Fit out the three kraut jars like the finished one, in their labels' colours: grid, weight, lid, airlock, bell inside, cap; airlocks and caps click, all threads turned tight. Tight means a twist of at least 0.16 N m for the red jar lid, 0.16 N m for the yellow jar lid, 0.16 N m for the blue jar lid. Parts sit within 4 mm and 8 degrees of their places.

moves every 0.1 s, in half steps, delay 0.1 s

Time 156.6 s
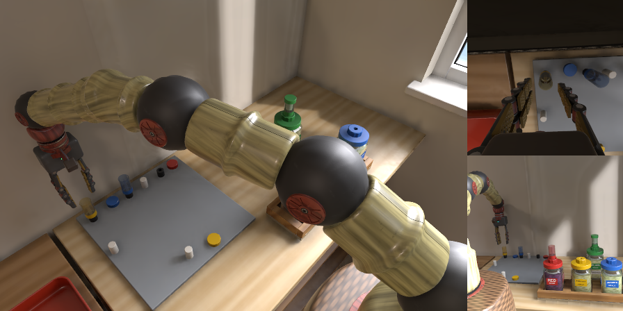C544 R394677398501600500569500572050e482572350

hold
hold
R506496502
hold
hold
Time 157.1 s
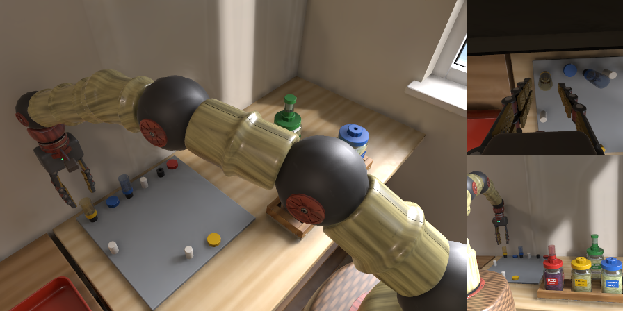C544 R394677398500600500569500572050e482572350

hold
R505512498
R507528499
R507544499
R504546500
R503536499
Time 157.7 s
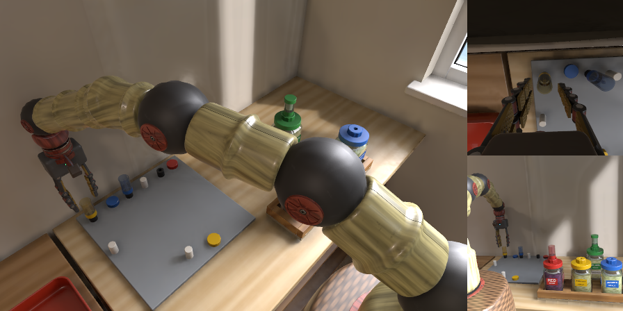C544 R395684398501600500569500572050e481577351

R503520499
R504506500
hold
hold
hold
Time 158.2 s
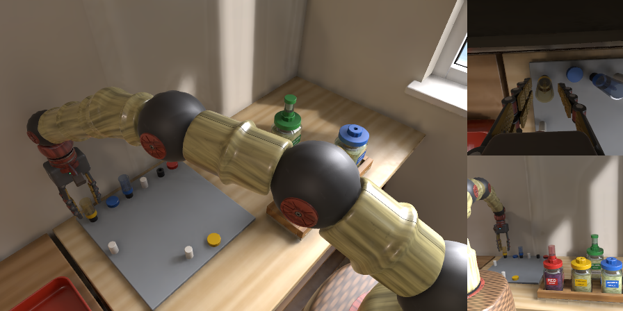C544 R395689398500600500569500572050e481579351

R503496499500500500470
hold
hold
hold
hold
